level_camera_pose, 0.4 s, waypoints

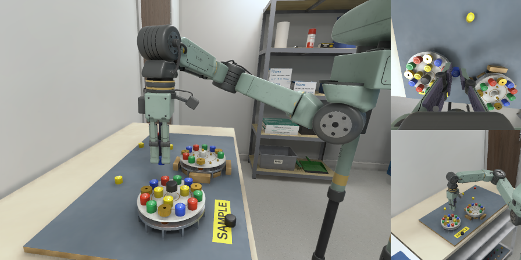R -77 197 455, -1 100 0, 1 0 100, 17. Base. Camera 315, 1 28 96, 100 -2 0
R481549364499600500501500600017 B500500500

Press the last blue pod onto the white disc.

R503550378500600500477500597000
